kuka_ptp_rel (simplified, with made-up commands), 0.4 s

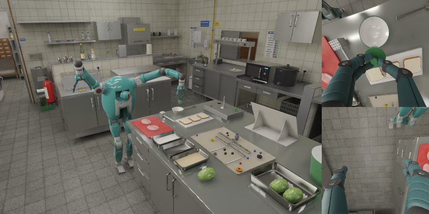R joints -3 147 14 63 -36 106 85, 386 -457 444, 0 0 -100, 0 100 0, 126, tips 0 -75 146, 12 74 147, -12 74 147. L joints 118 83 -115 60 -60 87 66, 501 530 214, -1 -4 -100, 32 95 -4, 8, tips 0 13 146, 12 -13 146, -12 -11 146. Torso joints 471. Base. Camera 2297 -726 1003, -81 45 -38, 49 87 -1

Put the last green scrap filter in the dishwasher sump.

R: PTP_REL {A1 -0.26, A2 0.04, A3 0.05, A4 -0.22, A5 0.04, A6 0.00, A7 -0.13}
L: PTP_REL {A1 -0.04, A2 -0.14, A3 0.00, A4 -0.12, A5 0.03, A6 0.02, A7 0.01}
L: GRIP(0.0)
SET_base({forward 4.4, left 62.2, turn_left 0.01})
